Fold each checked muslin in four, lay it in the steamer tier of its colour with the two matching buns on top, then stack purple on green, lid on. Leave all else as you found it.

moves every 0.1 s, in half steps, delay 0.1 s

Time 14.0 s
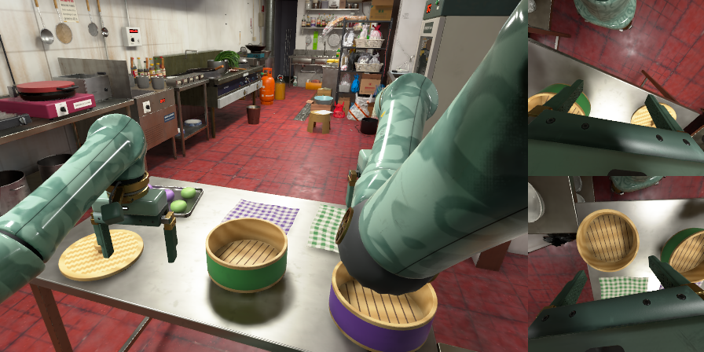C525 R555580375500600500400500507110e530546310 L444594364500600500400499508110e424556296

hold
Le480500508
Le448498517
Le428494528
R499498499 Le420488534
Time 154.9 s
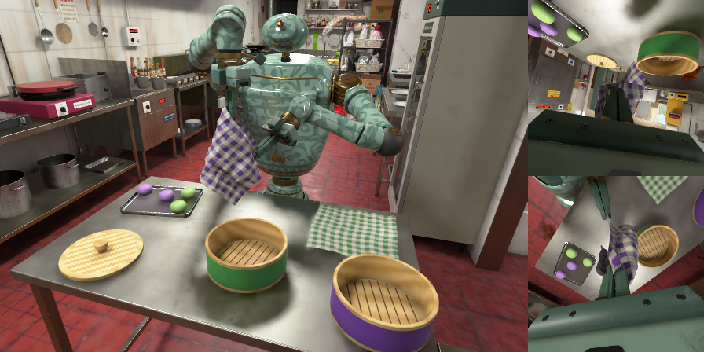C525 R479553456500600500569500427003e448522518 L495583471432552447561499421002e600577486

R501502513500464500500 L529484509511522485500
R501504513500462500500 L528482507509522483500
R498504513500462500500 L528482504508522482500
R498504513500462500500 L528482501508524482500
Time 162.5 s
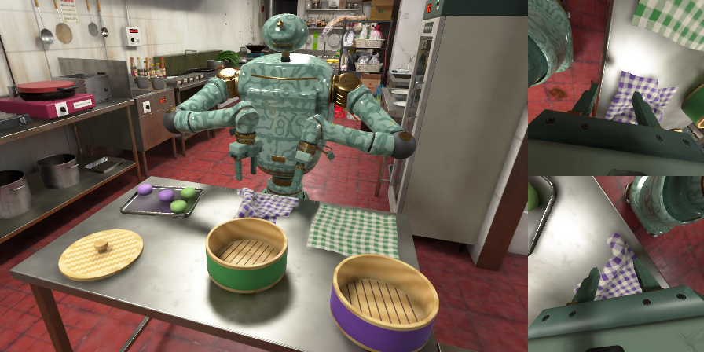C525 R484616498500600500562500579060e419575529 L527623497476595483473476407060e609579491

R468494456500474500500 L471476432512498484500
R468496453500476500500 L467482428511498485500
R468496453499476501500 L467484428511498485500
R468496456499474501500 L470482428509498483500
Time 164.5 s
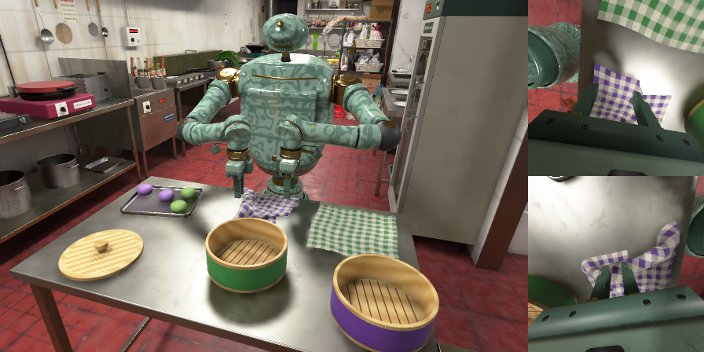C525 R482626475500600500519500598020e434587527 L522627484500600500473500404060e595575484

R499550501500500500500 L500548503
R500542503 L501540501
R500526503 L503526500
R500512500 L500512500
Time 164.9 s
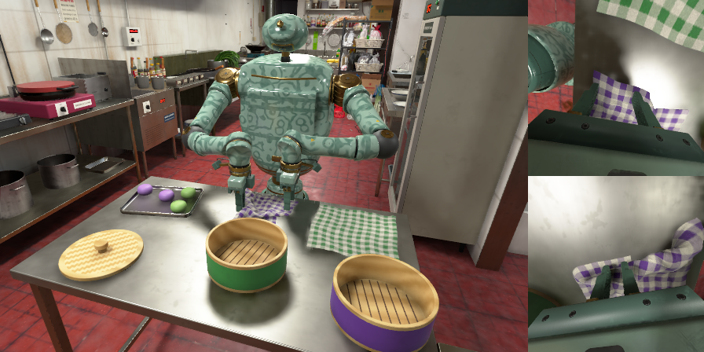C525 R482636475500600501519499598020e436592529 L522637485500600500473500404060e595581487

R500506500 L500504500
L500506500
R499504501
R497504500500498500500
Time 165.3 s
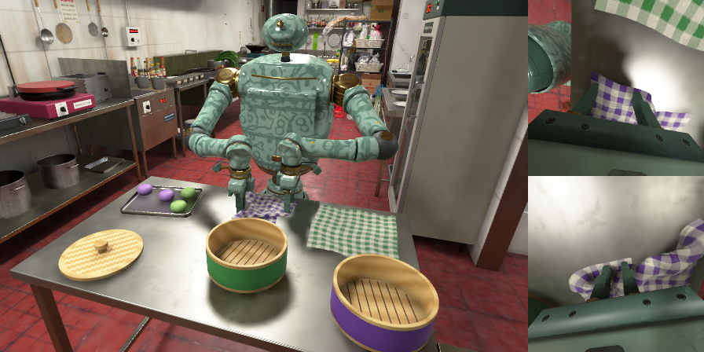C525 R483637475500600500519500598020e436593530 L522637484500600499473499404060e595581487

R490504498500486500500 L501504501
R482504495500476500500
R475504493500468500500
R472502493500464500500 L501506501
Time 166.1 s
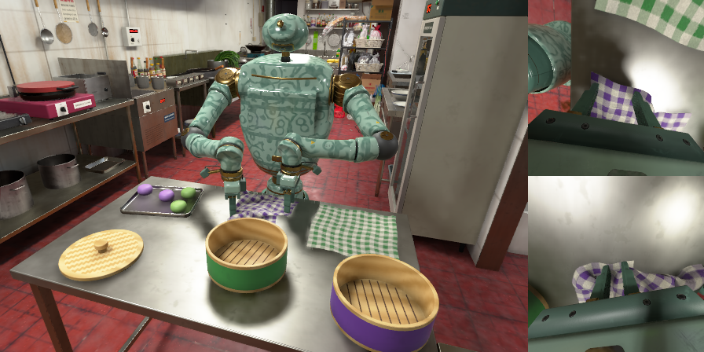C525 R475638472500600500478500598020e433593531 L522637485500600499473499404060e595581487

R474506486500462500500 L501506501
R474504486499462501500
R474504483500464503500
R476506479500462503500
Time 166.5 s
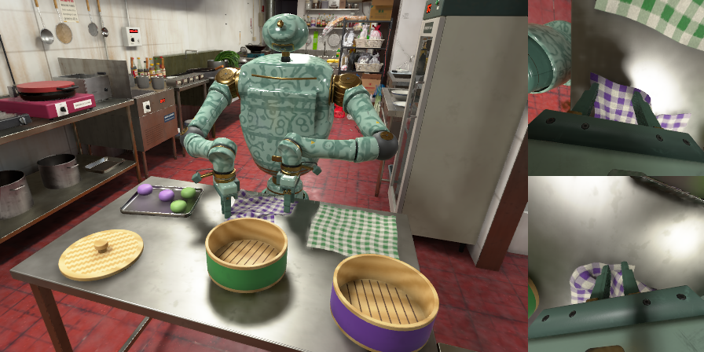C525 R470638469501600500452500588020e433592531 L522637485499600499473499404060e595581487

R476506476499462501500
R473506473499464501500
R476504471500464503500
R479504468500462503500
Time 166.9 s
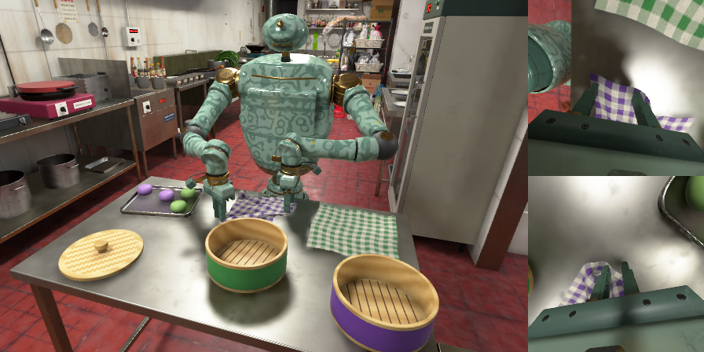C525 R465638464501600500429501571020e434590529 L522637485499600499473499404060e595581487

R480506466500462503500
R480504466499464501500
R485504468499466501500
R487506474499470501500
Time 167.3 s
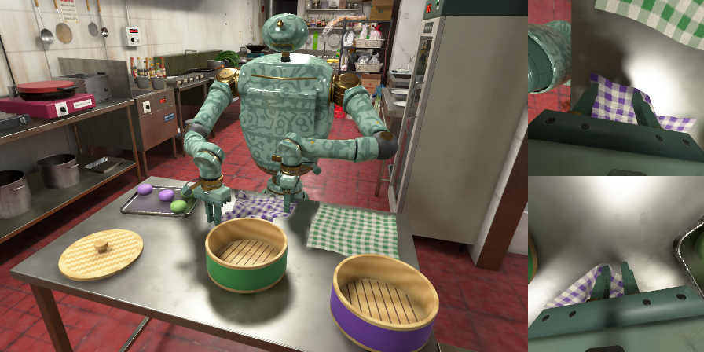C525 R462638458501600500414500551020e437588526 L522637485499600499473499404060e595581487

R491506484
R495504494500494503500
hold
hold
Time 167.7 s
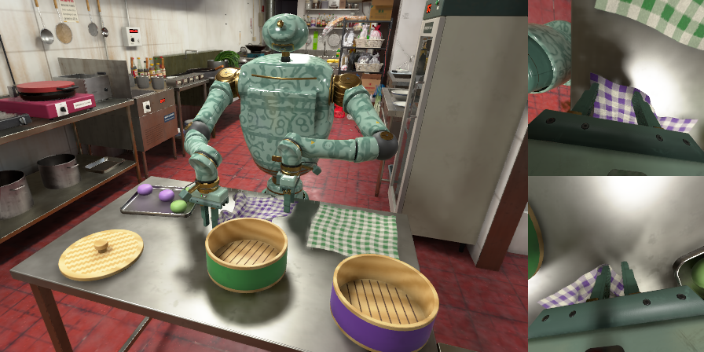C525 R461638454500600500407500538020e439585524 L522637485499600499473499404060e595581487

hold
R497482500 L501482501
R499460501500504500540 L501460499
R505450509500510500500 L496448493
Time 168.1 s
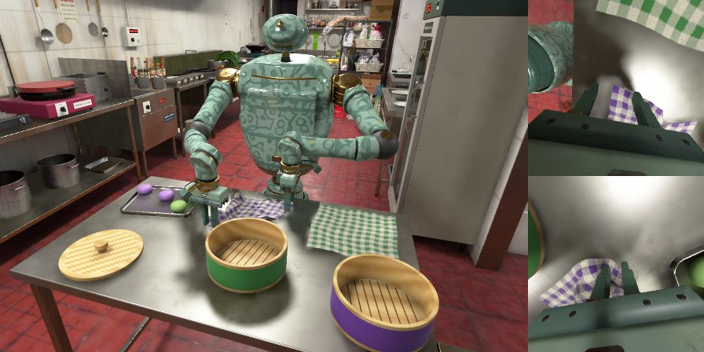C525 R461634454500600500408500539022e438584523 L522633484500600500473500404060e595579485

R509454519500520500500 L495454491
R510462523500530500500 L491464487
R511472527501534501500 L490474482500498497500
R511478530503536500500 L491478481
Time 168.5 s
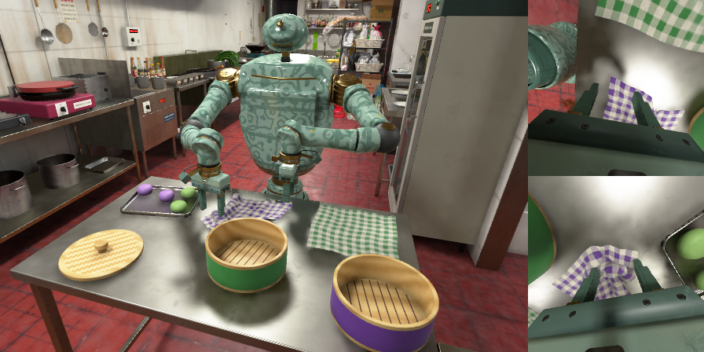C525 R463626459499600500417500556060e434583525 L521625481501600500473500404060e593573483

R513478532501538499500 L490478482500500500500
R514478533500538500500 L488478481
R514478533500538500500 L490478480
R515478532501538499500 L490480480
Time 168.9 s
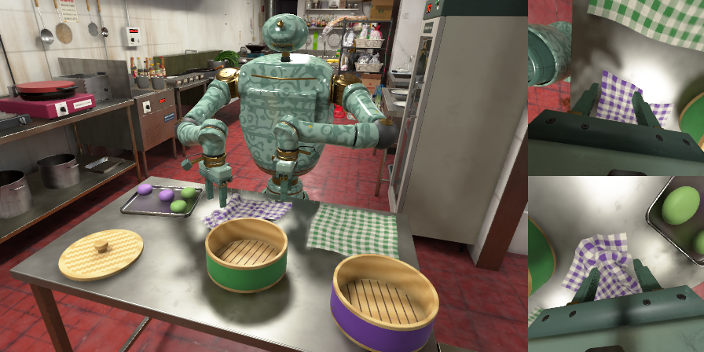C525 R465621465499600499437500577060e428582527 L518621477501600500473500404060e590569482

R513478532503538500500 L488480481
R513478532503538500500 L488478481500500500500
R514478530501536499500 L490478482
R513480529500534500500 L492482483
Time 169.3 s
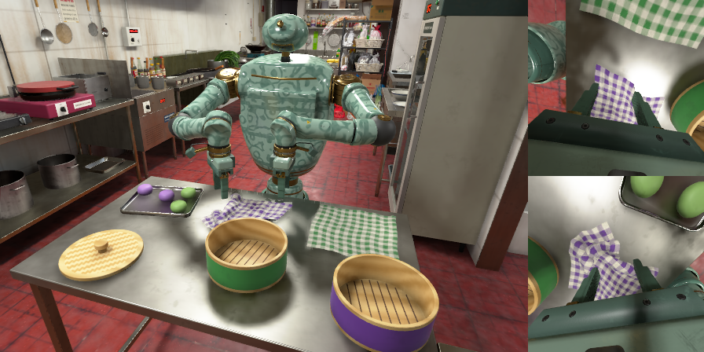C525 R468617471499600500458500591060e424578527 L516617473501600500473500404060e588567481

R511482527500530500500 L492484485
R506490516501518499500 L495490491
hold
hold
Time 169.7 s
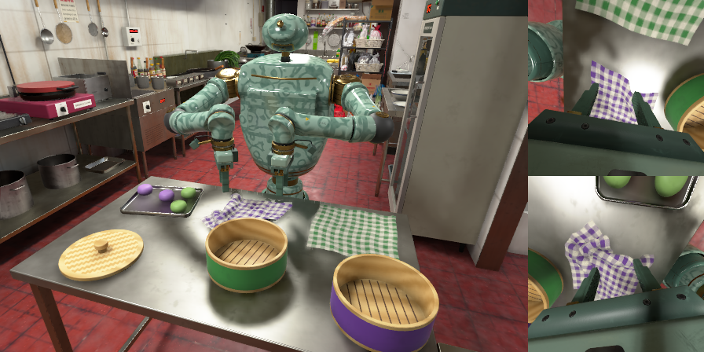C525 R469614475500600500475500597060e421574528 L515614470501600500473500404060e586565480

hold
R499498499500498500460 L501500504500500500460
R489500485500490500500 L504500510500502500500
R480502469500482500500 L506502516500504500500
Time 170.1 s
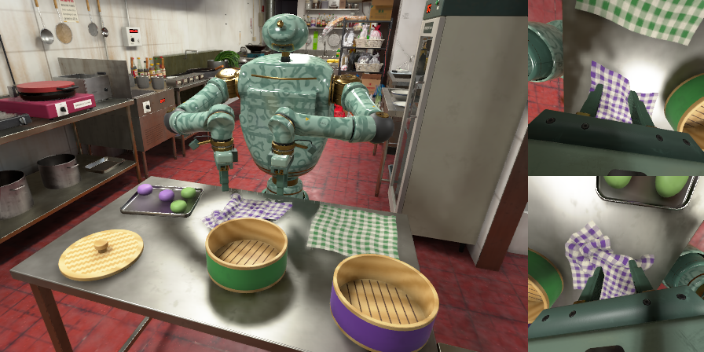C525 R468614474500600500472500596020e421574527 L515614471501600500473500404020e586565480

R471508456500474500500 L507506523500506500500
R464512449499468501500 L507512529500508500500
R464516449499466501500 L507518529500508500500
R468524456497468500500 L507524523500506500500
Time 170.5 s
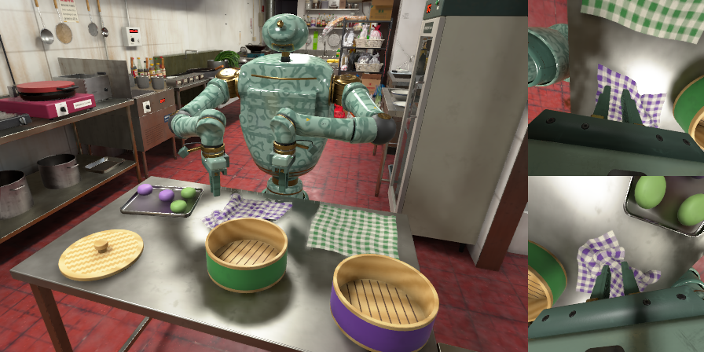C525 R462617463500600501451499587020e427577525 L517617477501600500468500405020e588567481

R476540468497480500500 L505538517500504500500
R484556479499490501500 L504554513
R491562490 L501560507
R499556496 L501556501
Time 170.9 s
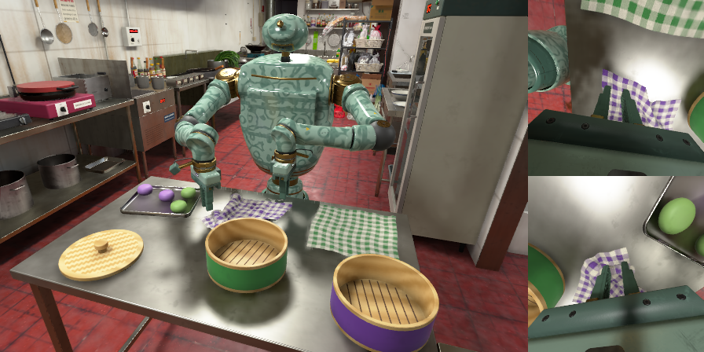C525 R458628458500600501442499582020e431582525 L517627479501600500466500406020e589574483

R500548500 L501546501
R500540503 L501538501
R501524501 L501524501
R501514501 L500512503
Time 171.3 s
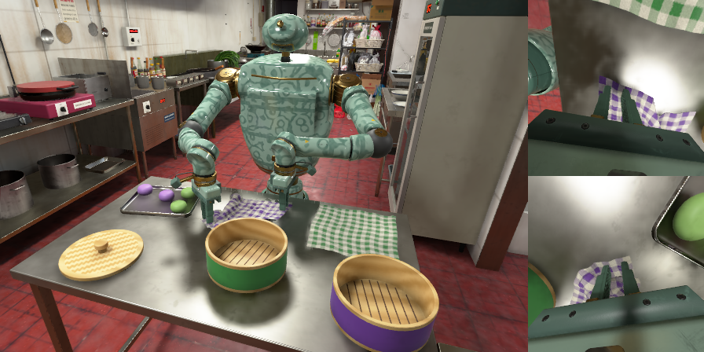C525 R458636458500600500442499582020e433586526 L517636479501600500466500406020e589579485

R500506500 L500504500
R499506501 L500504500
R500506500 L500504500
R501506501500498500500 L501506501
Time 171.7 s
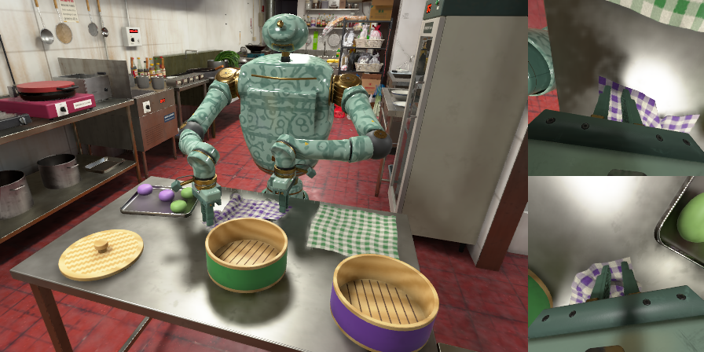C525 R458638458500600500442500582020e433586527 L517637479501600500466500406020e589580485

R504506499500490500500 L503506506
R506506497500480500500 L507508510500498500500
R506506495500472500500 L509508513
R507506493500468500500 L511506515501496499500
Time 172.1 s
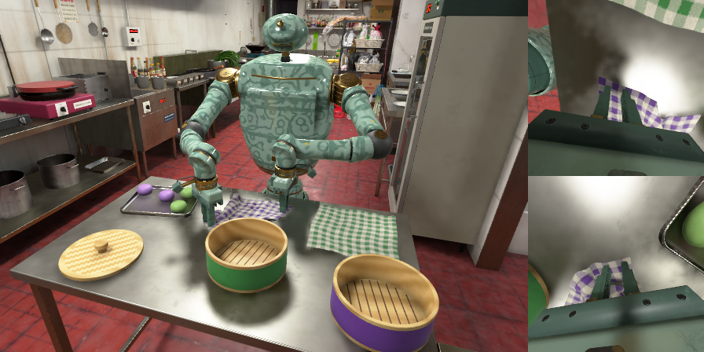C525 R459638458500600500432500574020e434586526 L518637481500600499467499406020e590580485

R510506493500466500500 L512506516
R510506493500466500500 L512506516503496500500
R509506495500468500500 L512506516503496500500
R507506493500468500500 L512506516501496499500
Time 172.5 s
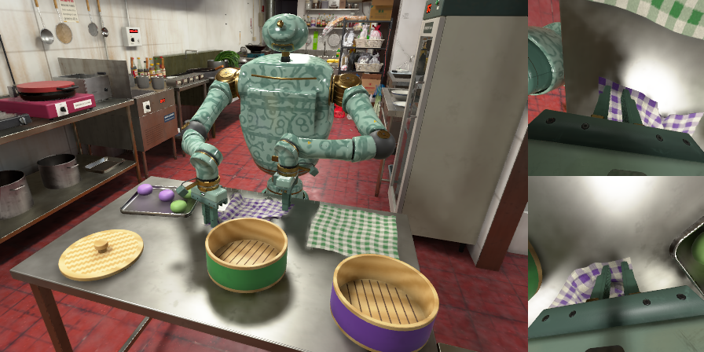C525 R461638456499600500416500555020e437585525 L520637483500600500469500405020e593580486

R509506492501466499500 L511506515501496499500
R510506493501468499500 L511506515501496499500
R509506495500470500500 L511506515501496499500
R507506496500474500500 L509506513
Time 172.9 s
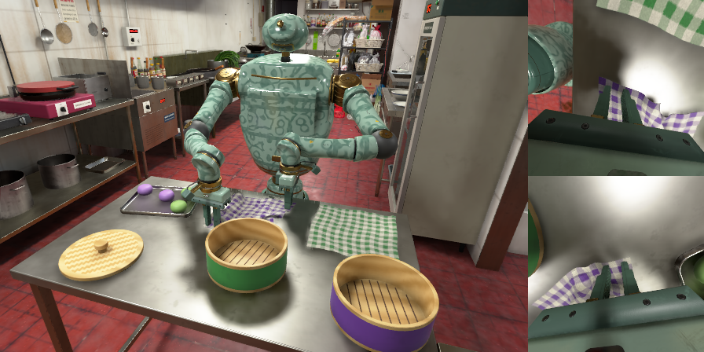C525 R462638455500600500406500534020e439584523 L522637486500600499472499404020e594580486

R506506497500484500500 L505506509501498499500
hold
hold
hold
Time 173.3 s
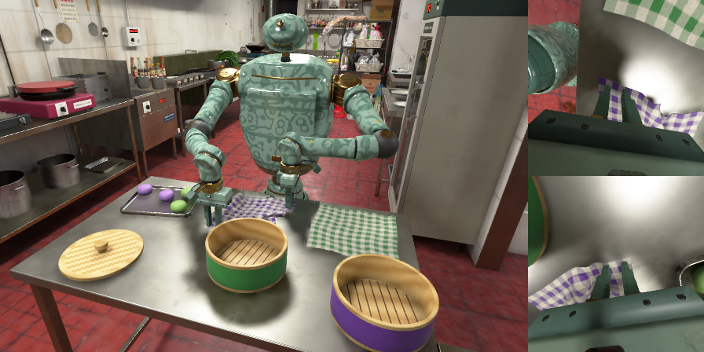C525 R463638454500600500404500527020e440584523 L523637487500600499473499404020e595580486

R499484501 L503486503
R500462503500502500500 L501464501
R502450509500508500500 L496452493
R506456519500518500500 L494456487
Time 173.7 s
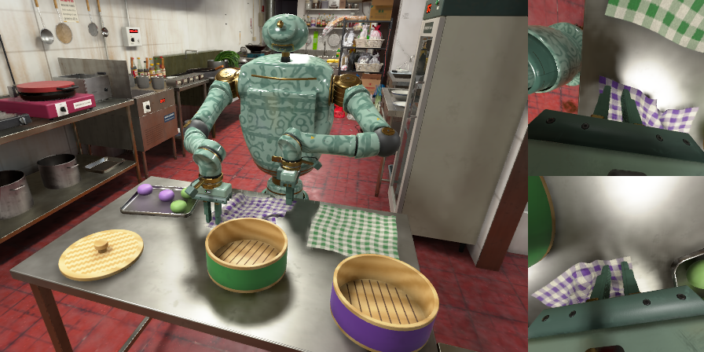C525 R463632455500600500404500530020e438583523 L523631486501600500473500404020e595576484

R506470524500526500500 L492468480
R509480527501532499500 L491478476
R508484530501536499500 L490484474
R510484532500538500500 L489486473
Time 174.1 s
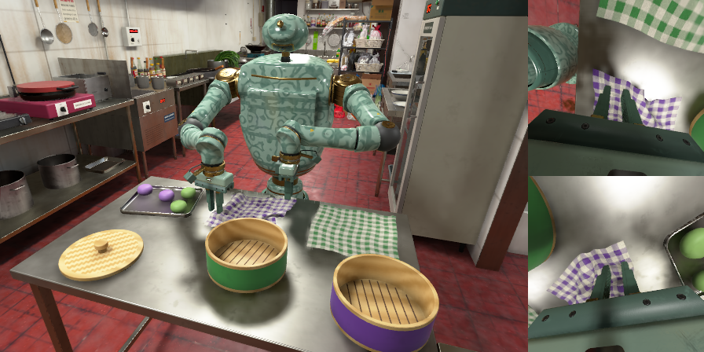C525 R465626460500600500414500551020e432582525 L521626481501600500473500404020e593572483

R510484532503538500500 L489486473
R510484532503536500500 L489484473
R510484532501536499500 L489484473
R510484532500536500500 L488486475
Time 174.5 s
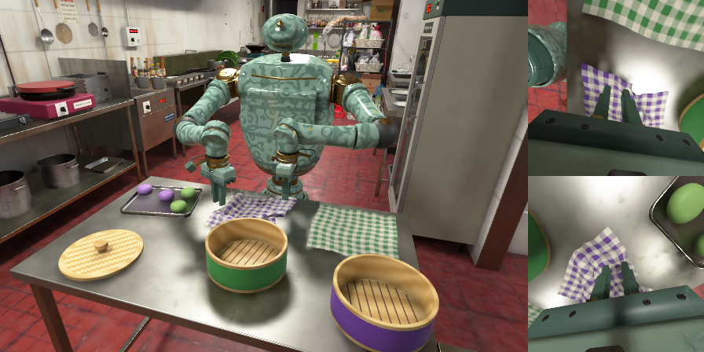C525 R467623467500600500431500572020e427581527 L518623475501600500473500404020e590569482

R510484532500536500500 L488486475
R510486532501536499500 L490486474
R508486530501536499500 L491486473
R510484532501538499500 L489486473501500501500
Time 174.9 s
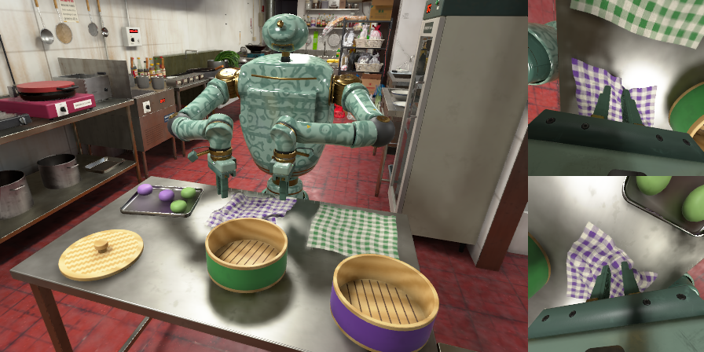C525 R469620473500600500450500587020e423579528 L516620470501600500473500404020e588568481

R510484532503538500500 L489484473
R510484532501536501500 L489484473
R508484530500536500500 L490486474
R508484530501536499500 L488486475
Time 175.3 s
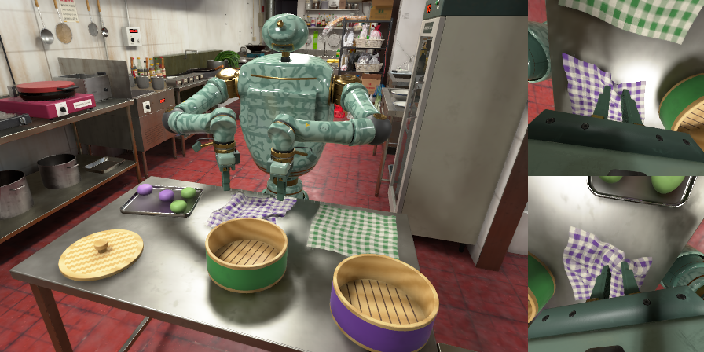C525 R471617480499600500476500597020e419574529 L514617464500600501473501404020e584566480

R510486529501532499500e488488505 L490486477
R509488524500528500500 L491488478
R503492516500518500500 L496492487
hold
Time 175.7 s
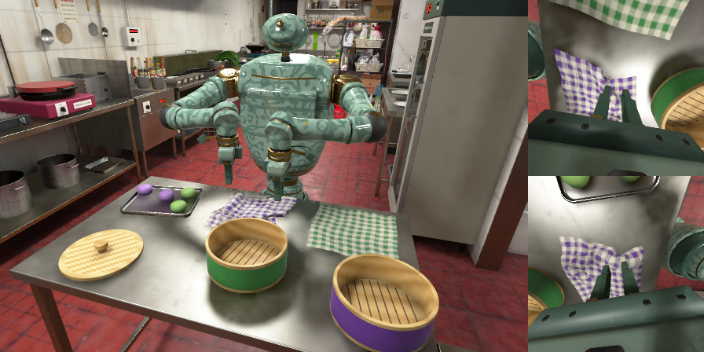C525 R472614485500600500500500600020e415571530 L512614459500600501473501404020e581564480

hold
hold
hold
R503500503 L499500501499498501500
R508506512 L492506497499490501500
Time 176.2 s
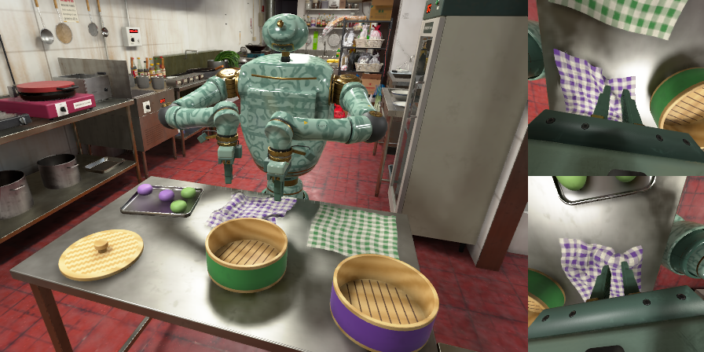C525 R472614485500600500500500600020e415570530 L512614459500600501473501404020e581564480

R515512519 L486512494500480500500
R517514525 L482514492500474500500
R520516528500498500500 L479516492499470499500
R517520528 L481520491497470500500
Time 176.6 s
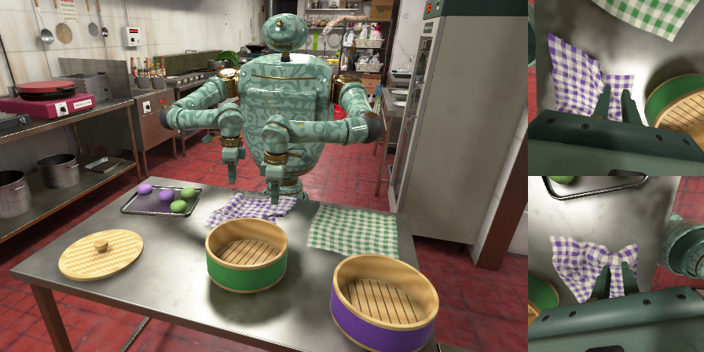C525 R476617490500600500499500600020e416572531 L508618457500600501492501400020e576565480

R516526523 L485526492499474501500
R513544518 L489542494499484501500
R508560512 L492556497
R503560506 L496558498
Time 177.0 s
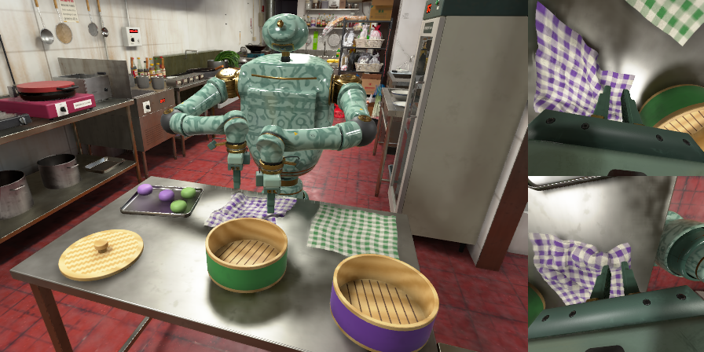C525 R478627494500600500499500600020e417579533 L505627455500600500504500400020e573570481

R500550503 L500550500500500500500
R500542503 L500542503
R501536501 L501536501
R500522500 L501522501
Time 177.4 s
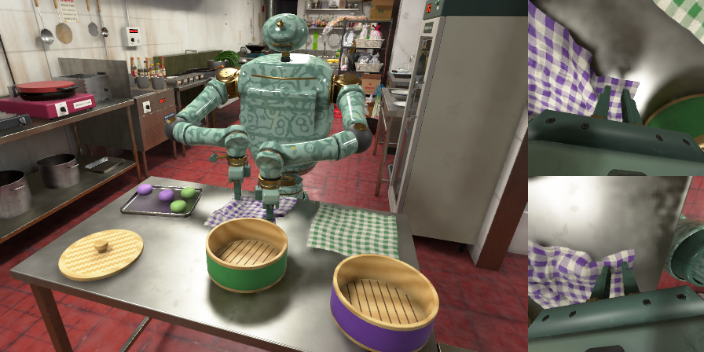C525 R478637494500600500499500600020e418585536 L505637455500600500504500400020e572575483

R500510500 L500510500
R500504500 L501508501
R500506500
R500506500 L501506501
